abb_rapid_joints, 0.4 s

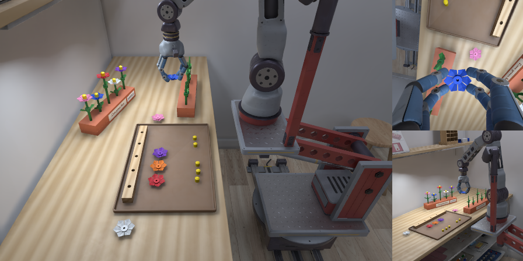R joints 11 3 130 0 47 -27, 657 -67 182, 1 0 -100, 96 27 1, 32, tips 18 -24 146, 18 24 146, -18 24 147, -18 -25 147. Torso joints 358. Base. Camera 576 927 658, -1 -80 -60, -100 1 1
MoveAbsJ [10.8,2.6,130.2,0.5,46.9,-27.1], vmax, fine, tool0;
g_MoveTo 32.4;
Set_thumb [18.4,-24.1,146.5];
Set_index [18.4,24.3,146.5];
Set_middle [-18.4,24.2,146.5];
Set_ring [-18.4,-25.0,146.7];
Set_torso [357.6];
Set_base [0.0,0.0,0.0];

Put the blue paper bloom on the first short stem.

MoveAbsJ [22.3,0.0,132.8,-0.3,47.1,-48.6], vmax, fine, tool0;
g_MoveTo 30.7;
Set_thumb [18.4,-23.3,145.8];
Set_index [18.4,23.2,145.8];
Set_middle [-18.4,23.1,145.8];
Set_ring [-18.4,-24.3,146.5];
Set_base [0.0,0.1,0.0];
